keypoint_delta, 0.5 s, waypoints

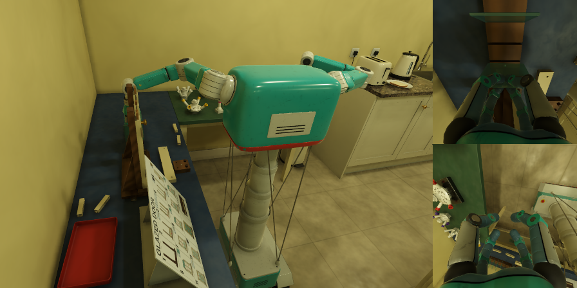R 475 544 1472, -22 95 24, -41 13 -90, 30, tips 0 -22 123, 22 0 123, 0 22 123, -21 0 123. L -388 687 1174, 0 100 -3, 48 2 88, 5, tips 0 9 123, 8 0 124, 0 -10 123, -10 0 122. Base. Camera 1585, 4 55 84, 100 -7 0

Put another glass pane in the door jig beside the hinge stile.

R500500500502500504498501496t500500500i499500500m500500500r500500500 L511418500490498512480499537t500494497i491500495m500510495r507500496 B500500500
